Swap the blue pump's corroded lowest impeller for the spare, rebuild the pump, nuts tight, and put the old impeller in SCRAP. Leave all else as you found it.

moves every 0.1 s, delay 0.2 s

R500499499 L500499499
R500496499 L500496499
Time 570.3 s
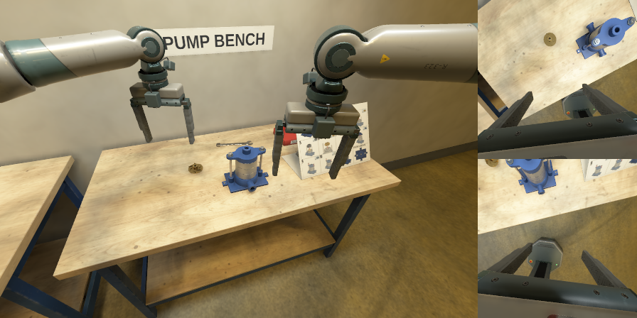C539 R537579339500600500600500490128e616510307 L443582383500600500600500490128e380521326 E505539

R501490499e499492501 L500489499e503492502
R501480499e499484501 L501480498e503483502
R501471498e499476501 L501471498e503475502
R500468498e499473501 L501468498e503472502
R500469498e499473501 L501468498e503472502
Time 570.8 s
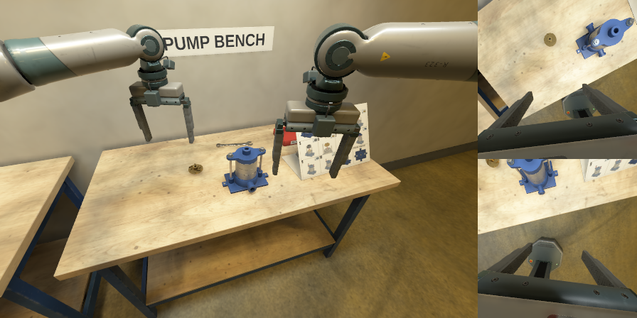C539 R537578339500600500600500490128e615510307 L443582383500600500600500490128e380521325 E505539

R500472499e499475502 L500472499e503474502
R500480499e500479503 L500479499e502478503
hold
hold
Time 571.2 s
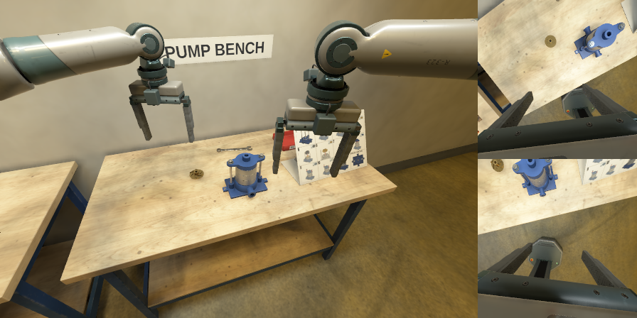C539 R537577339500600500600500490128e615510307 L443581383500600500600500490128e380520326 E505539

hold
hold
hold
B503499503
B509496508
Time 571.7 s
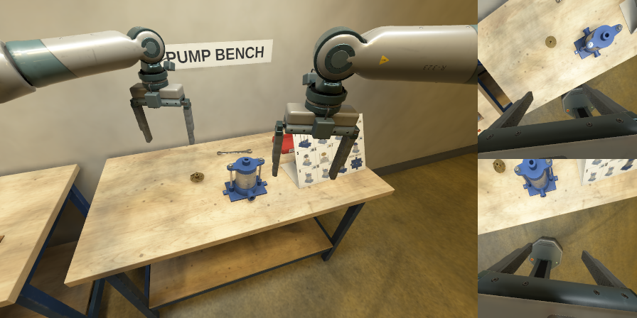C539 R537579339500600500600500490128e615511307 L443582383500600500600500490128e380521326 E505539

B517494515
B524491522
B531489528
R501500501 B537487533
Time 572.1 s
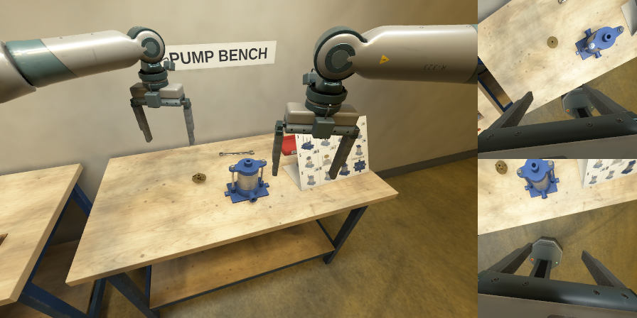C539 R537578340500600500600500490128e616511309 L443582383500600500600500490128e380521327 E505539

B542486537
B546484541
B549483544
B551483546
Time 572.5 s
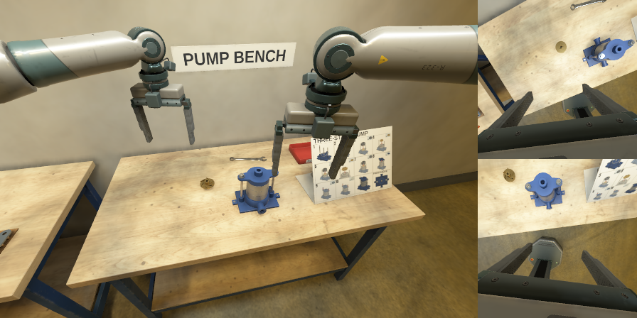C539 R537579340500600500600500490128e615511308 L443582383500600500600500490128e380521326 E505539

B552483547
B552483547
B551483546
B548484543
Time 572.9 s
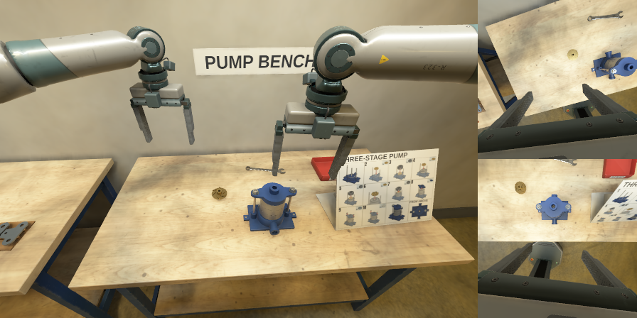C539 R537579339500600500600500490128e615511307 L443582383500600500600500490128e380521326 E505539

B544485540
B540486536
B535487531
B529490526
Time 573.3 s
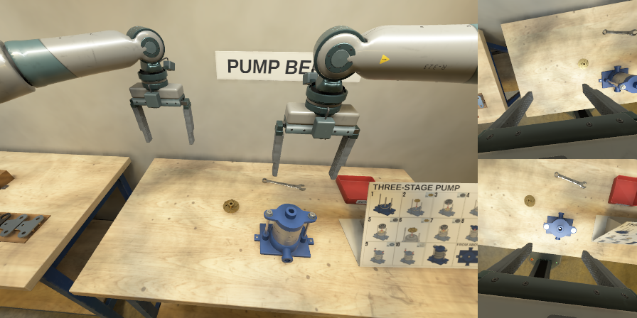C539 R537579339500600500600500490128e615511306 L443582382500600500600500490128e379521325 E505539

B522492520
B514495513
B507497507
hold
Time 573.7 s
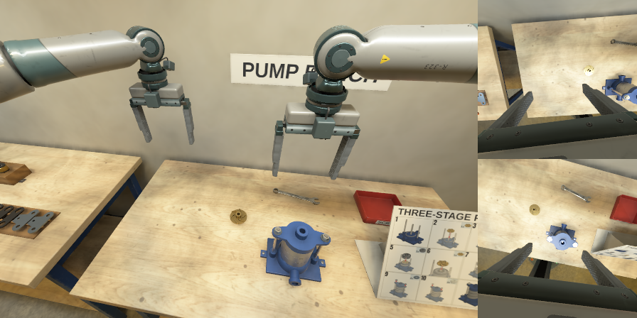C539 R537579339500600500600500490128e615510306 L443582382500600500600500490128e379521324 E505539

hold
hold
hold
hold
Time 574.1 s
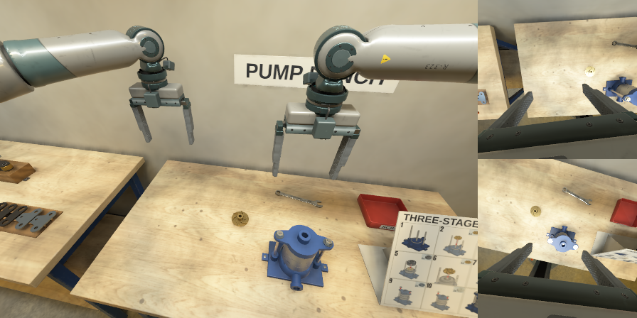C539 R537578339500600500600500490128e616510307 L443582382500600500600500490128e380521325 E505539

hold
hold
hold
hold
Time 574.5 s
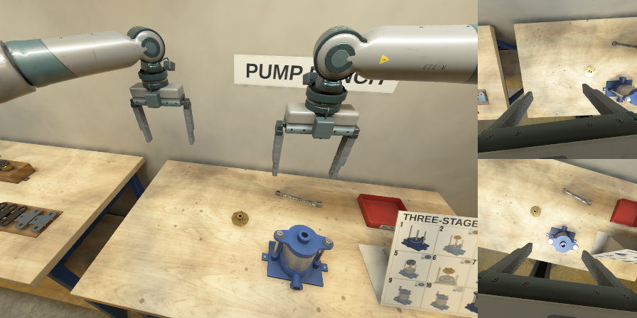C539 R537579339500600500600500490128e615511307 L443582383500600500600500490128e380521325 E505539

hold
hold
hold
E488508
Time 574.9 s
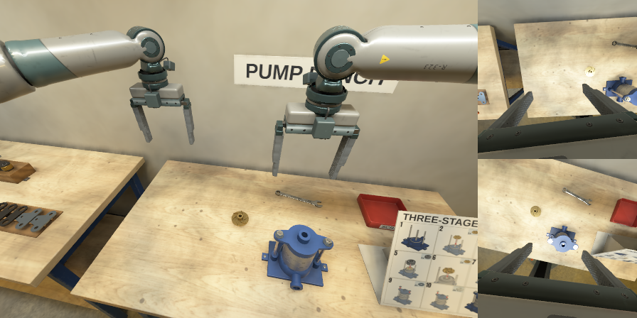C539 R537579339500600500600500490128e616511307 L443582383500600500600500490128e380521326 E505539

E462525
E429546
E403563
E395568
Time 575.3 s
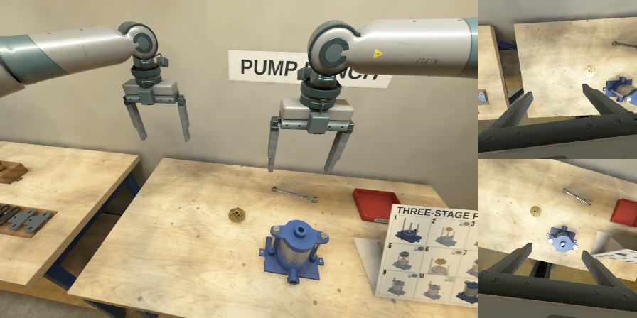C541 R531578342500600500600500495128e612510313 L436582381500600500600500495128e375521320 E502540

E408559
E439539
hold
hold
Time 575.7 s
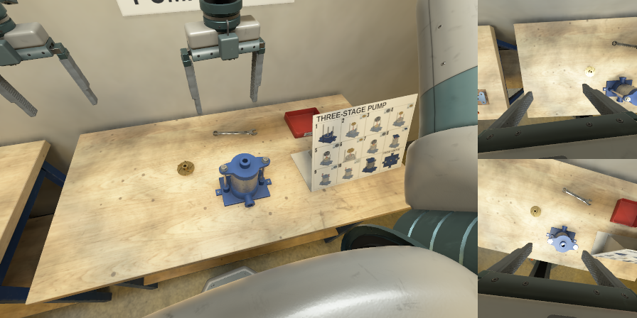C556 R484573351500600500594500535128e569505358 L381577349500600500594500535128e350516270 E478556

hold
hold
hold
hold
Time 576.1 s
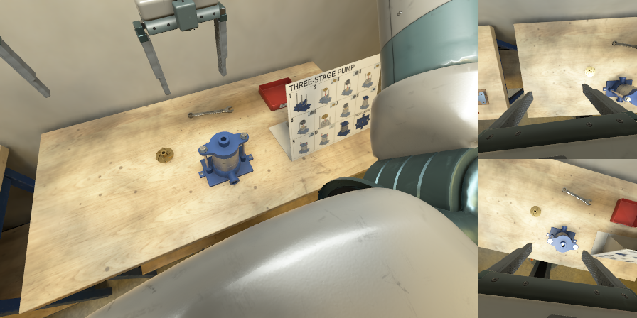C560 R471572351500600500589500545128e555504366 L369576337500600500589500546128e347515255 E472560

R510502498500511500460 L510503499500511500460
R520505498500524500460 L520507499500524500460
R535509498500541500460 L535513500500541500460
R546513497500555500460e543498493 L546517501500554500460e506511518
R554515497500564500460e551498490 L554520501500564500463e508512522
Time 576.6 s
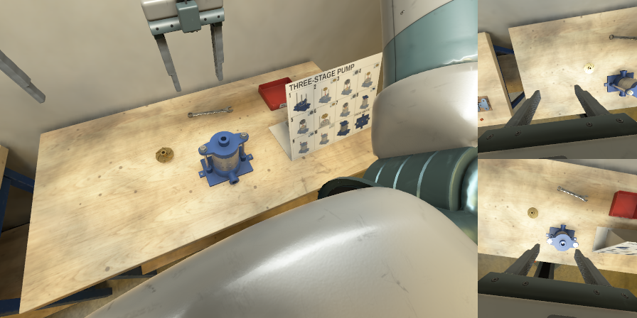C560 R475574351500600500595500532088e558504366 L372578337500600500595500532073e347516256 E472560

R558516496500569500479e555500488 L558522501500569500500e509513525
R558517496500571500500e556503486 L558523500500570500500e511515528
R558517496500572500500e556507485 L558523500500571500500e513516530
R557517496500572500500e556510482 L557524500500571499500e514517531
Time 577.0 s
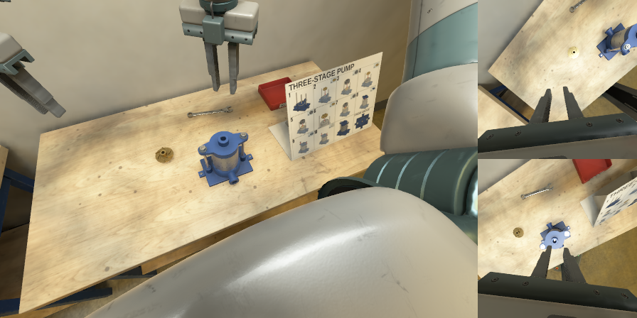C560 R491579350500600500593500464031e572504363 L388584338500600500593500464030e348519261 E472560

R557517496500572500500e556513481 L558523501500571499500e517517532
R557517496500572500500e556516478 L558523501500571499500e518518533
R557517496500572500500e556520476 L558523500500571499500e521518535
R557517496500572500500e556524474 L557523500500571500500e524519534
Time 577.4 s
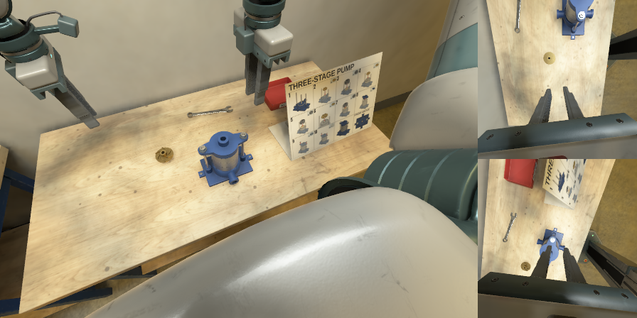C560 R509584349500600500539500408031e591506357 L407592338500600500540500409030e353524271 E472560

R557517495499571500500e556529471 L557524500500571500500e526519534
R557516495500571499500e555533468 L557523500501571499500e527519536
R557516495500572499500e554539465 L557523500500571499500e530520536
R556517495500572499500e551543462 L557523500500571499500e531520535
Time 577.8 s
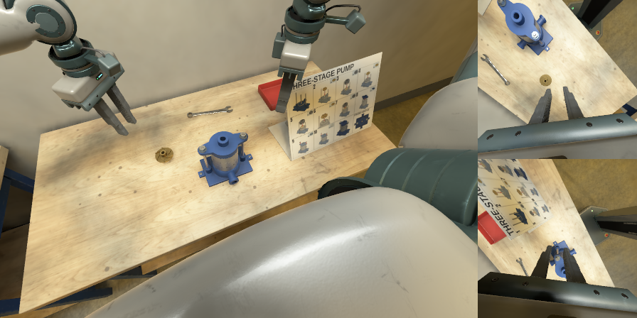C560 R527590348499600500462500408031e610514348 L425600338499600500463499407030e360529282 E472560

R556517495500572499500 L557524500500572499500e534520534
R556517496500572499500 L557523500500572499500e536520533
R556517496500571499500 L556523500501571499500e539518532
R556517495500571499500 L555523500501570499500
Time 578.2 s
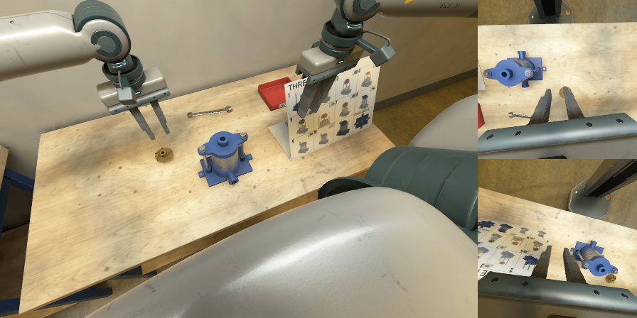C560 R545596347499600500407499463031e628528335 L443608339500600499408499461030e370535293 E472560

R556517495500571499500e533555446 L553522500501567499500
R556516495500571499500e526551445 L545518499500557500500
R554515496500568499500 L534514499500543500500
R546513496500557499500e516531453 L520508499500527500500
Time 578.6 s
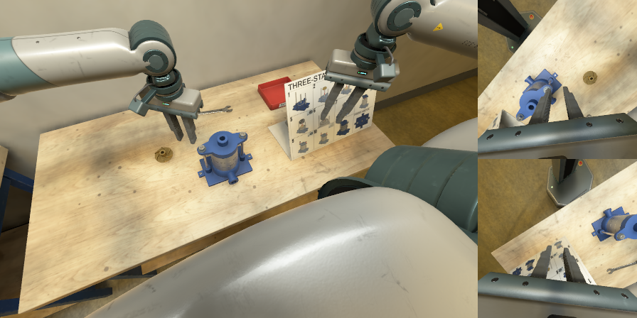C560 R563601346499600500408499540031e640547318 L461615339500600500407500536030e382540303 E472560

R535510497500544499500e512514464
R521505498500527498500 L503500499
R510501498500514499500
hold
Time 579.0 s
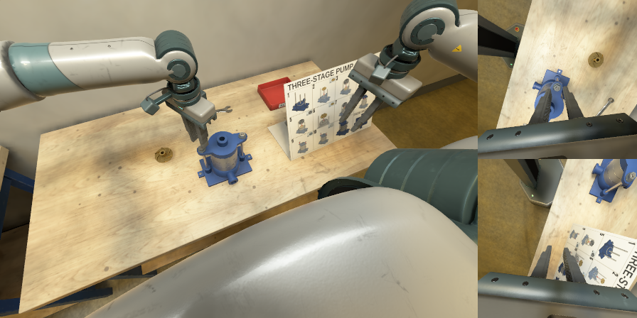C560 R577606345499600500448499586031e646559302 L467618339499600500422500562030e389543307 E472560

hold
R501499499
hold
hold
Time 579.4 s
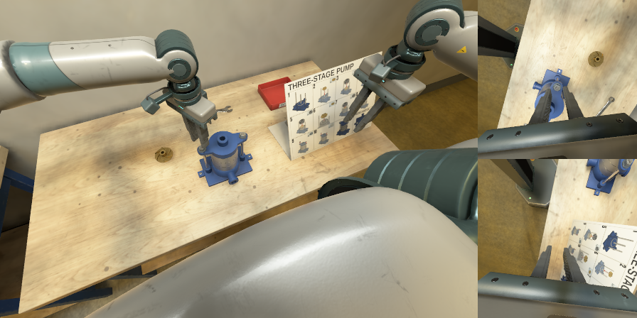C560 R579606345499600500455500589031e648559299 L468618339500600500422500563030e389543307 E472560

L499499498
R499498498 L498499497
R499497497
hold
R499498498
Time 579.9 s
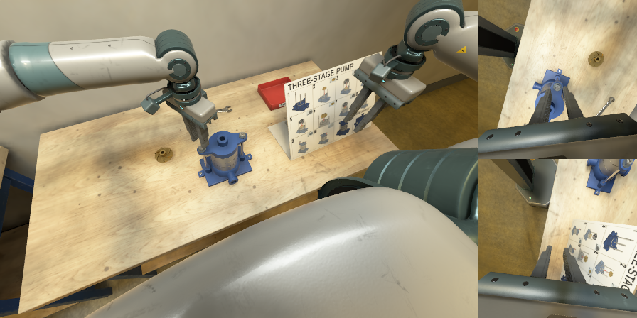C560 R579606345499600500455500589031e648559299 L467618339500600500422500563030e389543307 E472560

hold
hold
L500509498
L500519498500499499500
L500524498
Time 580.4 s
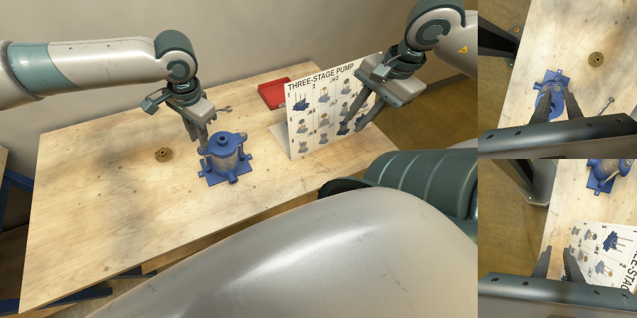C560 R579606345499600500455500589031e648559299 L467618339500600500422500563030e389543307 E472560

L499521498
L499513499501500500500
hold
L500502498
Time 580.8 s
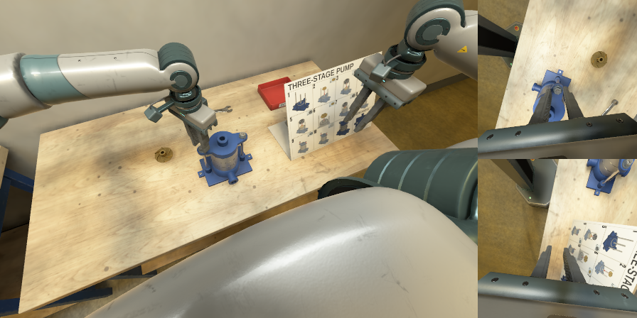C560 R579606345500600500455500589031e648559299 L467624339500600499422501562030e389547307 E472560

hold
hold
hold
L499499499500477500470
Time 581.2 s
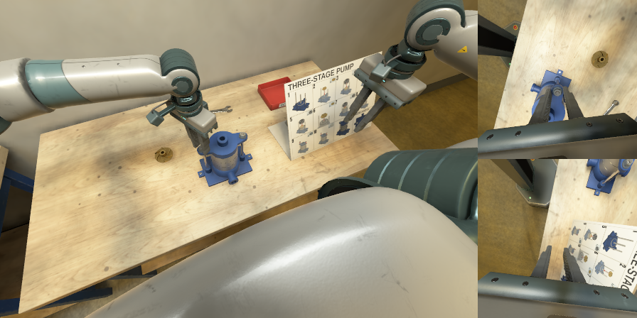C560 R579606345499600500455500589031e648559299 L467626339500600500422500562030e389548307 E472560

L499499499500454500500
L499499499500436500500e500502500
L499499499500429500500
L499499499500427500500
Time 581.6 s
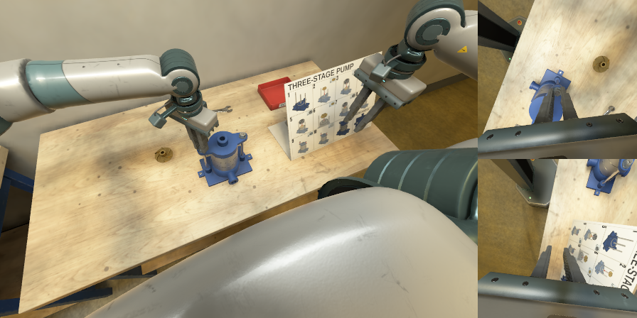C560 R579606345500600500455500589031e648559299 L467626339500600500411500546017e389549307 E472560

L499499499500426500500
L499499499500425500500
L499499499500425500500
L499499499500426500500
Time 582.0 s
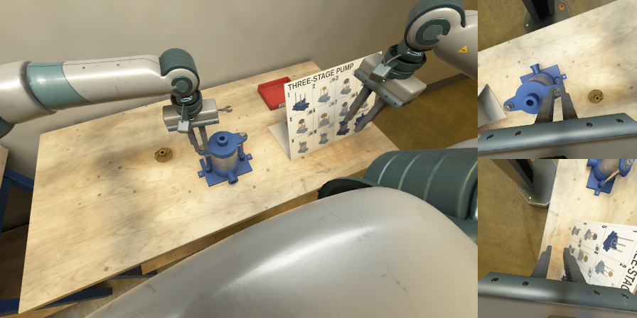C560 R579606345499600500455500589031e647559299 L467626339500600500405500470016e388550307 E472560

L499499499500426500500e501505500
L499499499500426500500
L499499498500426500500
L499499498500426500500
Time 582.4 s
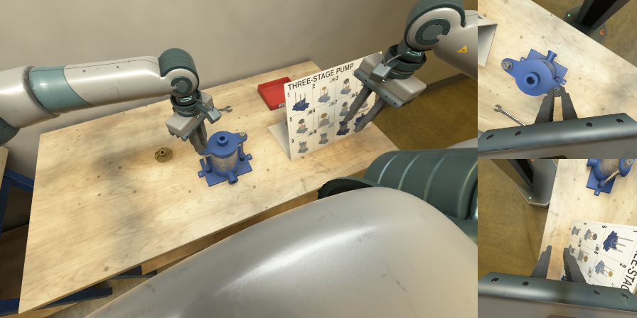C560 R579606345499600500455500589031e647559299 L467626339501600500458500409016e388553306 E472560

L499499498499426500500
L499499498499425500500e504508501
L499499498499425500500
L499499498499425500500
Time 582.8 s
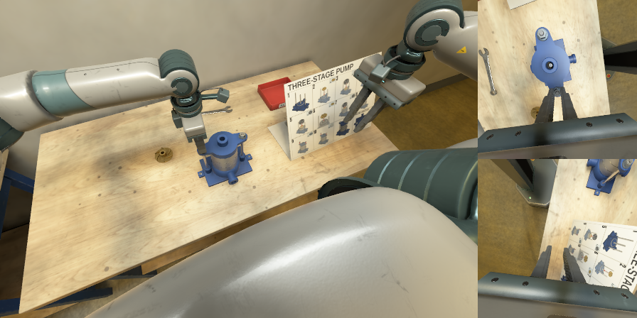C560 R579606345499600500455500589031e647559299 L467626339500600501537500407016e388555306 E472560

L499499498499426500500
L499499498499426500500e502508500
L499499498500426500500
L499499498500426500500
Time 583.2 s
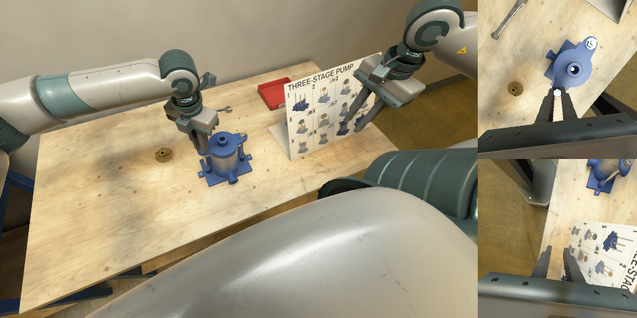C560 R579606345499600500455500589031e647559299 L467626339500600500594500465016e388558306 E472560

L499499498500426500500
L499499498500426500500
L499499498500429500500e501509499
L500499498500448500500
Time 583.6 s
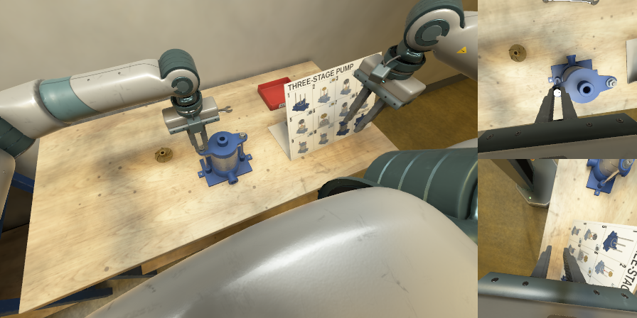C560 R579606344499600500455500589031e647559299 L467626339500600500590500544016e389561305 E472560

hold
hold
hold
hold
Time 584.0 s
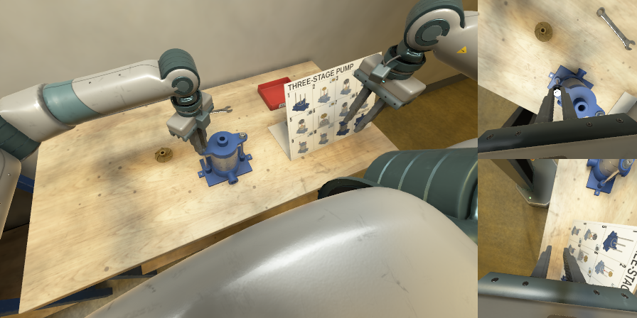C560 R579606344499600500455500589031e647559299 L467626339500600500546500589016e389563305 E472560

hold
L500499498500523500510
L500499498500546500507
L499499498500565500500
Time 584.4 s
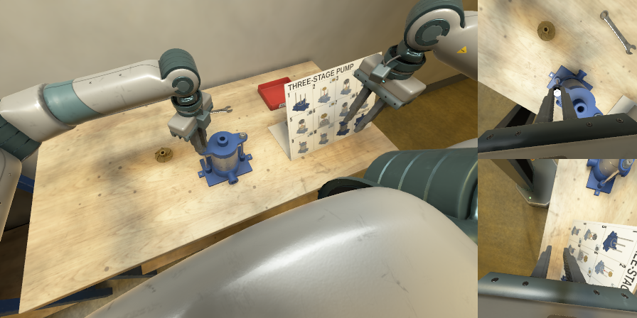C560 R579606345500600500455500589031e648559299 L467626339500600500544500590016e389563305 E472560

L499499499500571500500
L499499499500574500500
L499499499500575500500e500488502
L500499499500575500500
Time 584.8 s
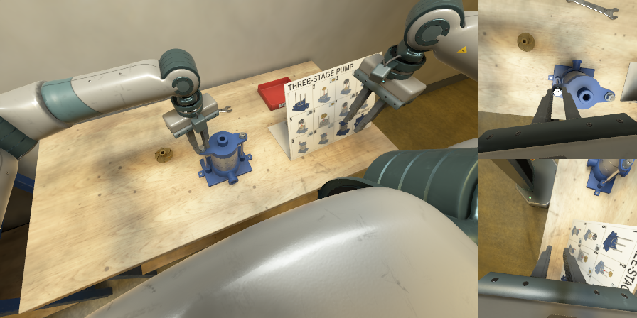C560 R579606345499600500455500589031e648559299 L467626339500600500586500551023e389561305 E472560

L500499498500575500500
L499499498500575500500
L499499498500575500500
L500499499500575500500
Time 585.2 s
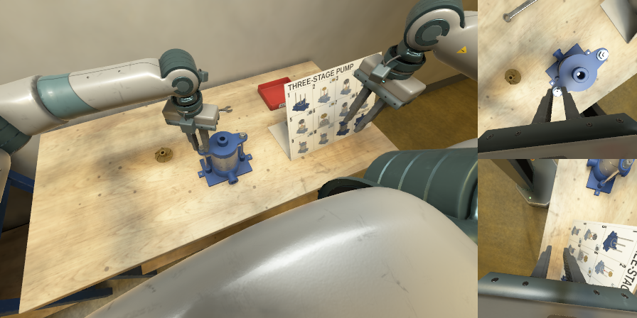C560 R579606345500600500455500589031e648559299 L467626339500600500596500472023e389558306 E472560

L500499499500575500500e501489502
L500499499500575500500
L499499499500575500500
L500499498500575500500
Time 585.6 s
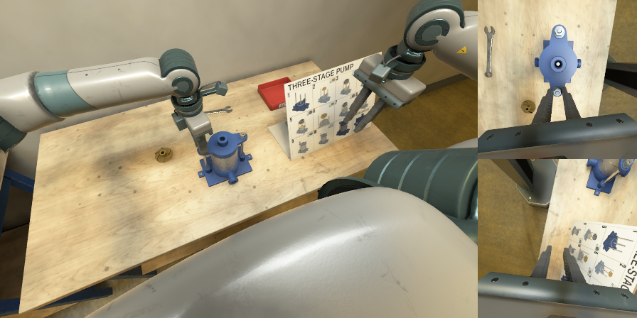C560 R579606345500600500455500589031e648559299 L467626339500600500544500410023e389555306 E472560

L499499498500575500500
L499499498500575499500
L499499499500575499500e501493501
L500499499500575499500
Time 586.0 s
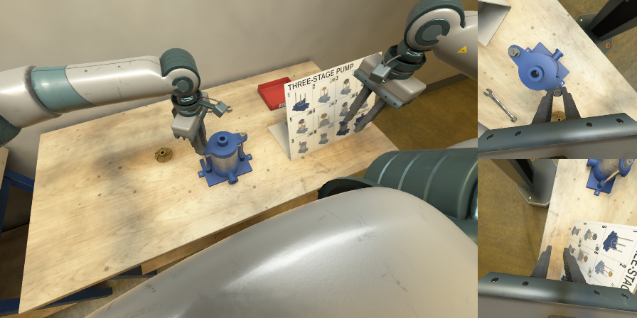C560 R579606345499600500455500589031e648559299 L467626339500600500463500407023e389552307 E472560

L500499499501575500500
L500499498501575500500
L500499498501575500500
L499499499500575500500
